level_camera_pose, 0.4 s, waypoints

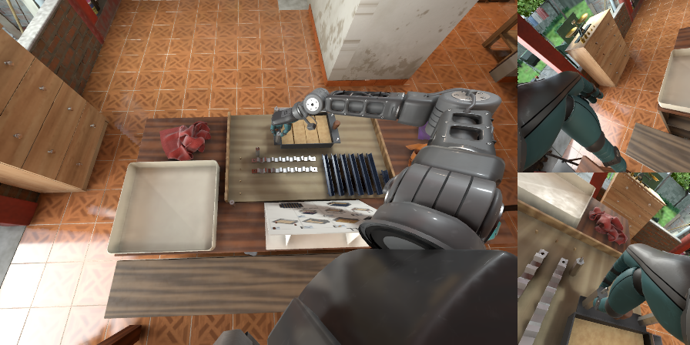R 87 690 461, -2 100 -2, -98 -2 17, 4, tips 16 33 124, 16 61 125, 6 45 63, -10 43 56. L -507 337 -254, 0 100 0, 77 0 -64, 96, tips 15 12 123, 21 -106 124, 4 -106 125, -13 -107 122. Base. Head -50 68. Camera 1659, 0 93 37, 100 0 0
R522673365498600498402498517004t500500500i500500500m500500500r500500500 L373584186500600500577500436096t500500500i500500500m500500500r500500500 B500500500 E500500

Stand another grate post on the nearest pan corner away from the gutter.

R522673365497600498404498528009t499496500i500504500
